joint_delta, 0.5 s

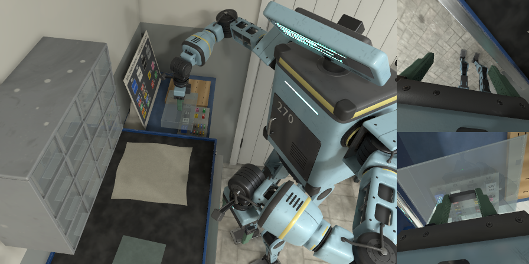R joints 49 86 -60 114 79 -75 59, 318 -468 121, 0 -1 -100, -50 -86 1, 49. L joints 95 46 -84 111 90 -95 65, 415 207 251, 0 0 -100, 0 -100 0, 110. Torso joints 517. Base. Camera 727 544 1098, -31 -61 -73, -91 41 5

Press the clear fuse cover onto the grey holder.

R441551457613444583592490 B500500500
